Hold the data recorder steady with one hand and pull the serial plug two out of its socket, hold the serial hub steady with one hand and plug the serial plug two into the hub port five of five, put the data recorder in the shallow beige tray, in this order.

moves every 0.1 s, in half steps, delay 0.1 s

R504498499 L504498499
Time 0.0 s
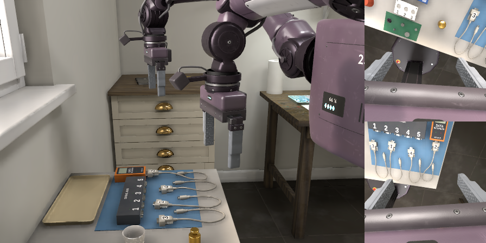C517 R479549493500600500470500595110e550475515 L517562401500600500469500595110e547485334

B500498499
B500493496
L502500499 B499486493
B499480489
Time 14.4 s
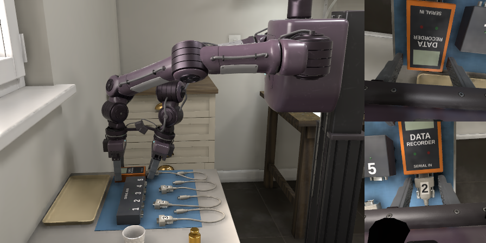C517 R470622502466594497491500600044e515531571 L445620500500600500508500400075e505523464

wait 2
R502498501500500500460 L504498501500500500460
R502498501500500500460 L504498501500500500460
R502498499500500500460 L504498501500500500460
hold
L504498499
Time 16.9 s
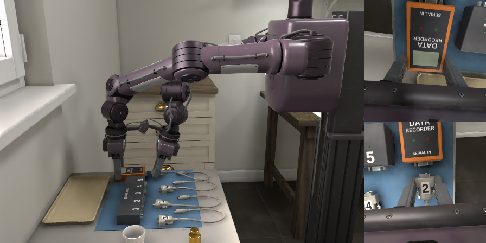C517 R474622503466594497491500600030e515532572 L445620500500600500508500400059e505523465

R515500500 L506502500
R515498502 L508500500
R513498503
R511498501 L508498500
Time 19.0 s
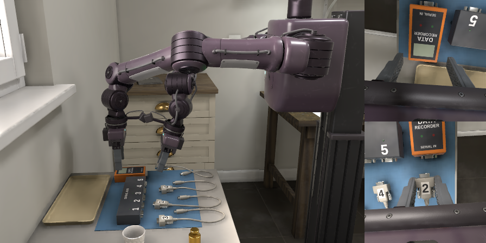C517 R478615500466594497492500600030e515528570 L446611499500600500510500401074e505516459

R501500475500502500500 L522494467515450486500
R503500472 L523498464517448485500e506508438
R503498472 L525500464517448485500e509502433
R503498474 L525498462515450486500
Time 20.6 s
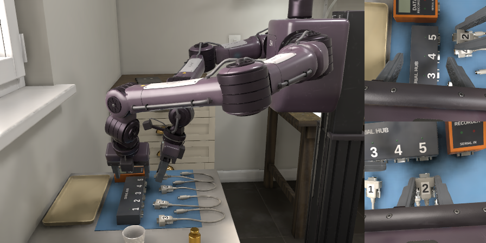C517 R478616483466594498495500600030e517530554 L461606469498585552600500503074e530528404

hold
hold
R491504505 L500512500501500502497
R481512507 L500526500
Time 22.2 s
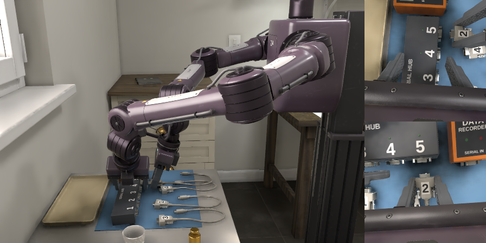C517 R474622483466594498495500600030e518535552 L460615469495584553600503505071e530533405

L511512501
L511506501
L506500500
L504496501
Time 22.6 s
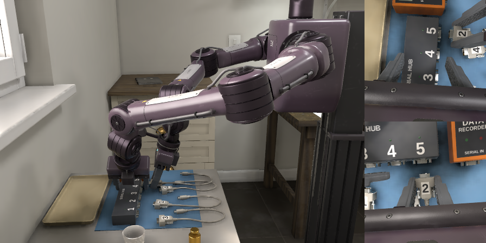C517 R474622483466594498495500600030e518535552 L460615469496585553600502505071e530533405

L504490501
L504486501
L499484502
L494488502
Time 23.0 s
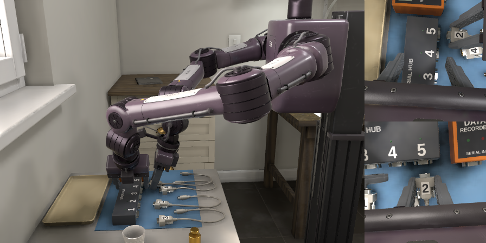C517 R474622483466594498495500600030e518535552 L460614468497585553600500505071e530532405

L492492500
L494494500
L496496501
L501498502
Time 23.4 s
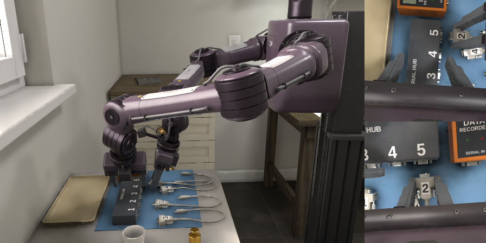C517 R474622483466594498495500600030e518535552 L459612468498585553600500505071e528531406

hold
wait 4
L501498504
hold
hold
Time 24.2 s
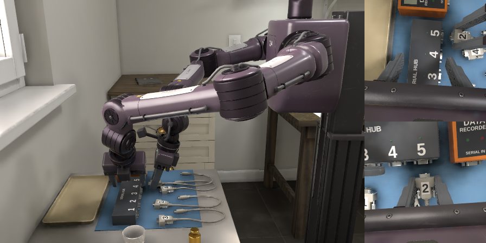C517 R474622483466594498495500600030e518535552 L458612468498585553600500505071e528531407

hold
R496498501 L502510501
R490498501e505512488 L502520499
R487498499e506514490 L502524499
R490500501e505512488 L501522502
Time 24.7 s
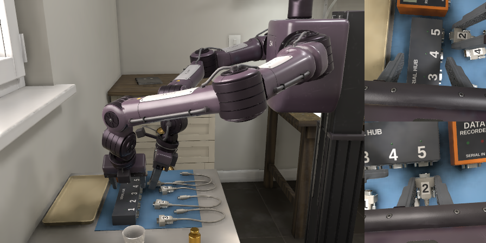C517 R473622483466594498495500600030e519536552 L458615468498585553600500505071e528532407

R494498502 L503512503
R501498504 L502502501
hold
hold
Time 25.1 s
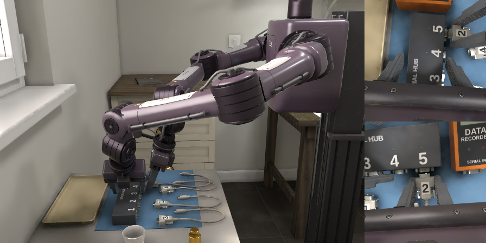C517 R471622483466594498495500600030e519537552 L458618468498585553600500505071e527533408

L502498501500500500460
L502498501500500500460
L502498501500500500460
hold
hold
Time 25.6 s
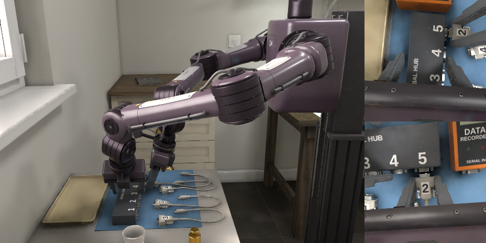C517 R471622483466594498495500600030e519537552 L458618468498585553600500505063e527533408

L502498501500500500460
L502498501500500500490
L502498501500500500490
L502498501500500500490
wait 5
R501498502 L503500503
R498498501 L503504503
R498498501
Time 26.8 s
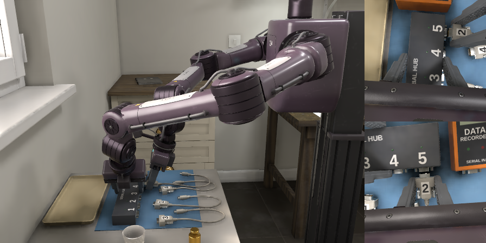C517 R471622483466594498495500600030e519537552 L458618468498585553600500505060e527533408

R497498503
R497498503
R496498501
R494498502
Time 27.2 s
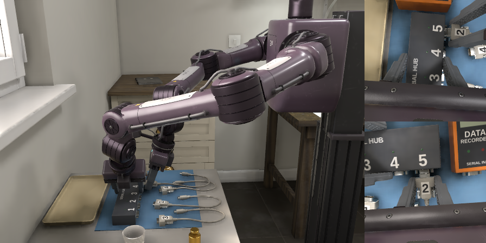C517 R470622483466594498495500600030e519537551 L458618468498585553600500505060e527534408

R490498501 L505504503
R486498502 L507504502
R484498500 L511504503
R482498501 L516504504500502500500
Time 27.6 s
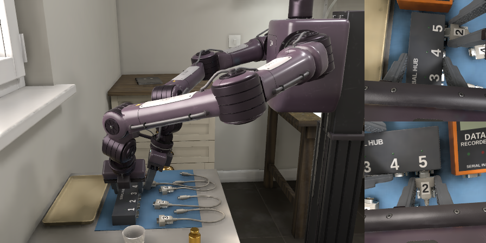C517 R469622483467594498495500600030e520537550 L458618468497585553600500506060e527534408

R480498501 L520504505
R480498501
R478498502 L524506506
R480498501 L526506505
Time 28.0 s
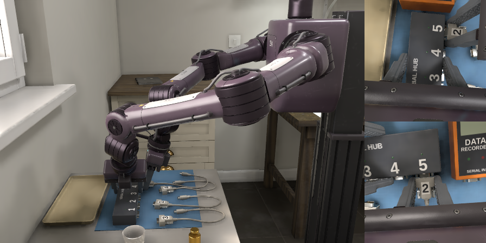C517 R467622483468595499494500600030e520537549 L457618468493585553600503508060e529534406

R480498501 L527506507
hold
hold
hold
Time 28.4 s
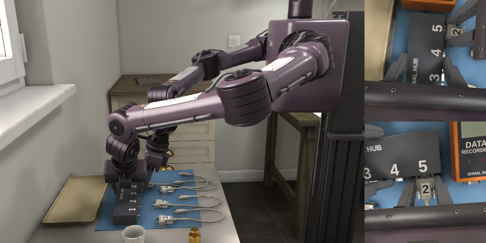C517 R467622483468595499494500600030e520537548 L457618468492585553599504509060e530534406

hold
hold
hold
R499496502 L522506506
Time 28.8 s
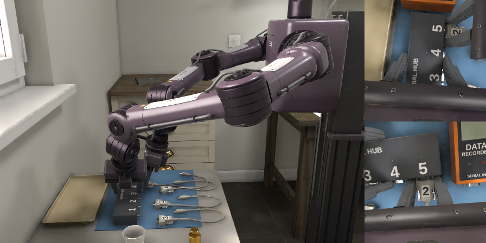C517 R466622482468595498494500600030e520537548 L457618468492585553600504509060e530534405

R505496503 L519506507
R509496502 L510504506
R513496503 L504502505
R513496503
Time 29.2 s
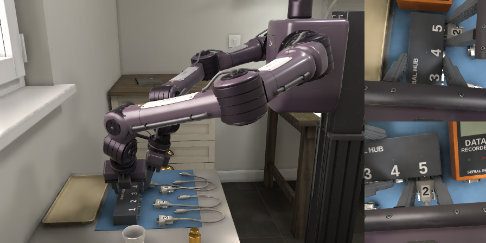C517 R467622482466594498495500600030e520537549 L458618468497585553600500506060e528534407

R513496503
hold
hold
hold
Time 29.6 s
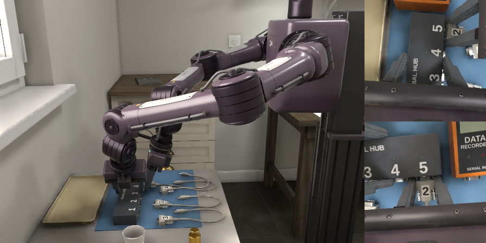C517 R468622483465594498495500600030e519537551 L458618468498585553600499504060e527534408

R509496502501500498515 L496498501499498502514
R507498502501500498507 L497498503499498502512
hold
R507498502500498500500
L499498502
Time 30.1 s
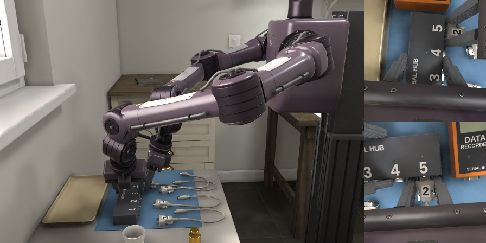C517 R468622483466594498495500600030e520537550 L458618468498585553600500504064e527534408

R507494502 L502494501
R513478503 L504474501
R518458503 L504452501
R524442506 L503438503
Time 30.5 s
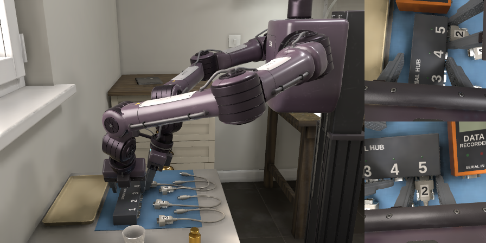C517 R469621483466594498495500600037e519537551 L458616468497585553600500505072e528533407

R529434515e489470522 L505438509499498498500
R532440539500492500500e485470550 L503450520499484498500
R532450562500484500500e484468577 L503470526497466497500
R532462578500480500500e487450595 L503486534495454495500
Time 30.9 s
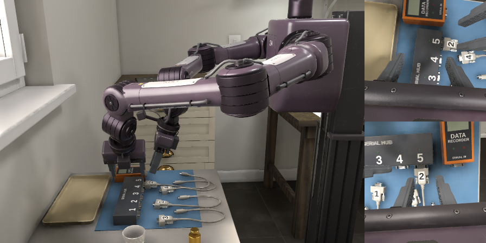C517 R475608486465594497492500600037e516531559 L458604470495585552599500510072e529529405

R534470586499478498500e496448599 L503492541494446493500
R535474590501478498500e505462600 L505498542494442493500
R533474590502478499500e515458598 L504500545495442495500
R533476588500478500500e523458599 L506502544494442493500e479508520
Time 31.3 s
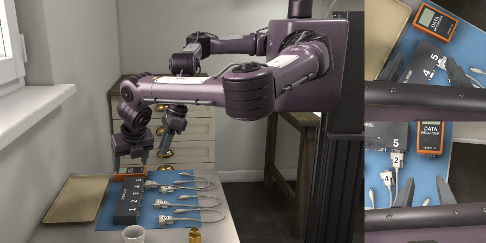C517 R480601502466594492478500598037e515521581 L458602477482587545590497543072e531530404

R533476588499478498500e532474601 L507500542494440493500e471506529
R531476583499480498500e538486593 L508498543495442495500e465508539
R529478575499482498500 L510502543494442493500e458510549
R523482560502486499500 L507500542494442493500e450506566
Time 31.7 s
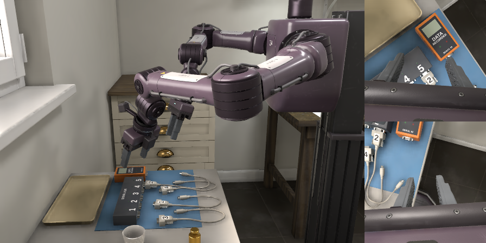C517 R488595523468594486461500592037e522514604 L459602488468590528558496582072e526532409

R516486543502490499500 L507500542494442493500e448502575
R508494523500494500500 L511500539495442495500e449486578
L510500537495446495500e452472582
L509498531496456495500e463470575
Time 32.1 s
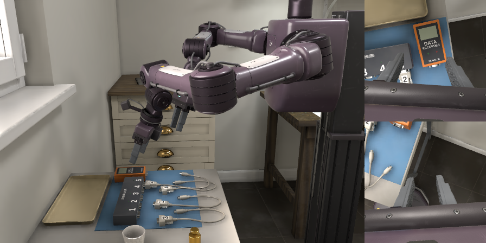C517 R491592533469594484453500588037e528513614 L461603497464593508517498599072e515532424

L508498521497468497500e475474559
L507498509498482499500e487486535
L503498503e495496512
L502500499
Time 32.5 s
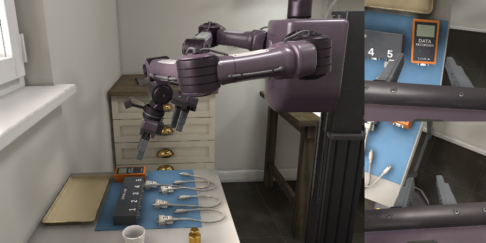C517 R491592533470594484453500588037e528513614 L462603502466594497492500600072e509526436

hold
hold
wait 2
L501498498
hold
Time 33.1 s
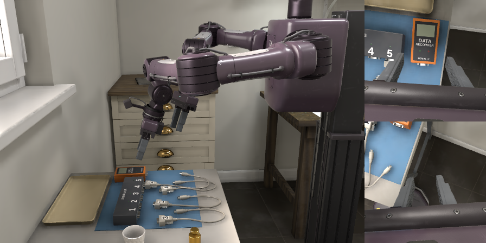C517 R491592533470594484453500588037e528513614 L462603502466594497492500600072e509526436

hold
hold
L496520499500500500497e498500507
L489540497e498510509
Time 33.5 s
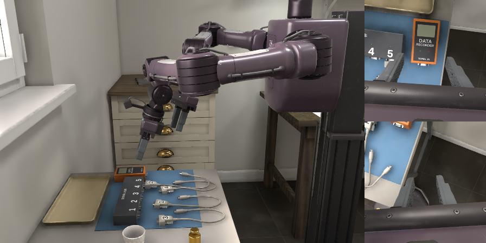C517 R491592533470594484453500588037e528513614 L461603502466594497492500600072e509526436

L485548498e498516509
L485548498
L487540499
L491532498
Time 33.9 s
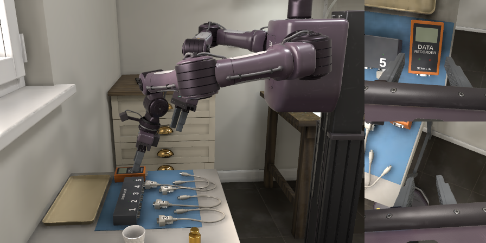C517 R491592533470594484453500588037e528513614 L458614501466594497492501600069e509529437

L491528498
L491524498
L498514501
L502504499
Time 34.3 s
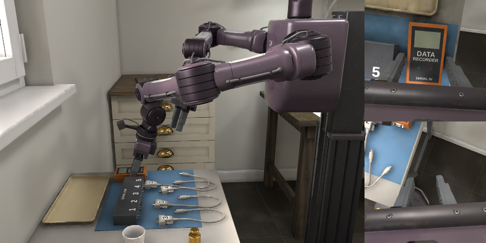C517 R491592533469594484453500588037e528513614 L455620501466594497492501600069e509532439

hold
L502498499
L502498499500500500460
L502498499500500500460
L502498501500500500460
hold
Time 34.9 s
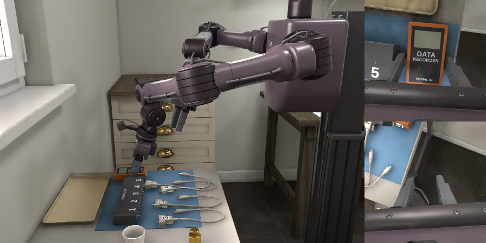C517 R491592533470594484453500588037e528513614 L455621501466594497492500600069e509533439

L502498499500500500460
L502498499500500500490
L502498499500500500490
L502498499500500500490
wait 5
L502478499
L502454499
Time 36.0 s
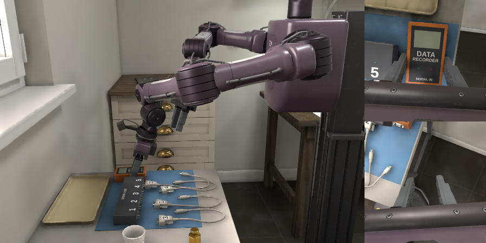C517 R491592533470594484453500588037e528513614 L455621501466594497492500600059e509533439

L500438500
L495438495
L470450483e498474494
L446472471500502500500e498480501
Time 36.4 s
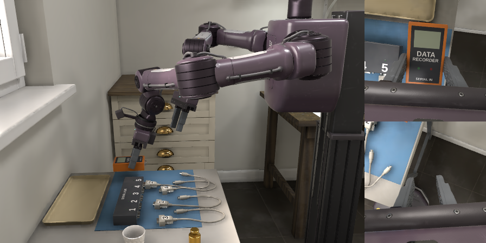C517 R491592533469594484453500588037e528513614 L455609501466594497492500600059e508528437

L425490463e497490505
L415500457501502502500e495496514
L413502454501502502500
L415502457501504502500
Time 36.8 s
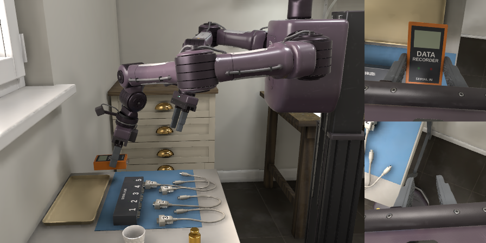C517 R491592533470594484453500588037e528513614 L439606493467594498493500600059e508525438

L430512465
L449524473
L473536485
L493544496
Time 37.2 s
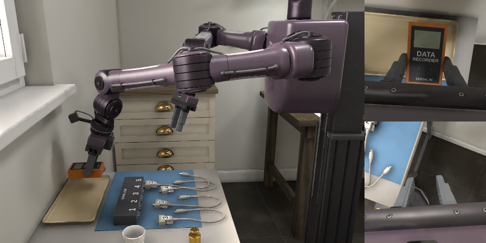C517 R491592533469594484453500588037e528513614 L423610484466594499495500600059e506527444

L502538499
L504524499
L504516501
L504514501
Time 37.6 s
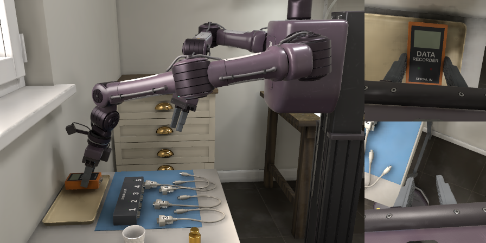C517 R491592533470594484453500588037e528513614 L422618484466594498495500600059e506531447

hold
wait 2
L504498499
hold
hold
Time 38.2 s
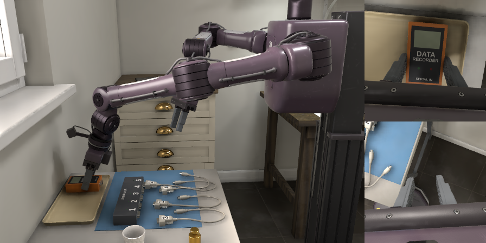C517 R491592533470594484453500588037e528513614 L422620484466594498495500600059e507532448

hold
L506498498
hold
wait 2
L502500499500500500519
